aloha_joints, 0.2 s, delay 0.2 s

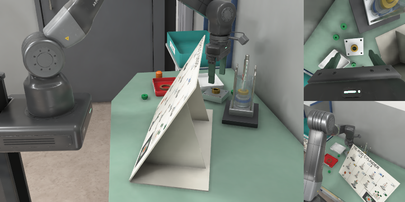R joints -21 50 72 0 58 -125, 625 145 93, 0 0 -100, -55 -83 0, 90. Torso joints 502. Base. Camera 373 -956 531, 1 90 -44, 100 -2 -2
[-0.364, 0.870, 1.251, -0.003, 1.017, -2.190, 0.82, 0.502, 0.000, 0.000, 0.000]

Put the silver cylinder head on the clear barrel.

[-0.363, 0.898, 1.258, -0.002, 0.982, -2.191, 0.82, 0.502, 0.000, 0.000, 0.000]
